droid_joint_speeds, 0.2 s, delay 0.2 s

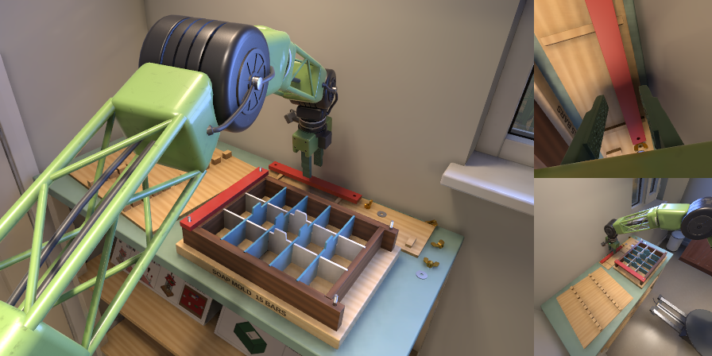R joints 6 64 52 -2 54 -77, 1166 -128 61, 16 -5 -99, 94 -30 17, 44. Torso joints 681. Base. Camera 256 -281 632, 80 24 -55, 31 -95 3

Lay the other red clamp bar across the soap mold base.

[-0.05, 0.04, -0.06, -0.01, 0.02, 0.05, 0.58, -0.001, 0.000, 0.000, 0.00]
